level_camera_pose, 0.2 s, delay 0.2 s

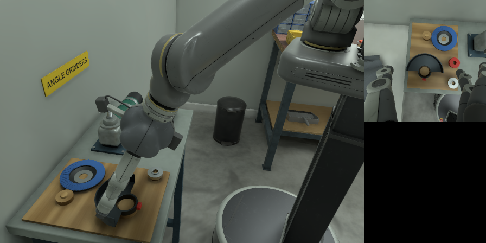R -110 385 401, -43 90 6, 15 0 99, 152, tips 0 -93 176, 30 124 157, 0 90 178, -30 124 157. Camera 512, 2 53 85, 100 -4 0
R472596350457590506515500599152t500500500i500500500m500500500r500500500

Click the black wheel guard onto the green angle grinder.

R471611351457590508516499599152
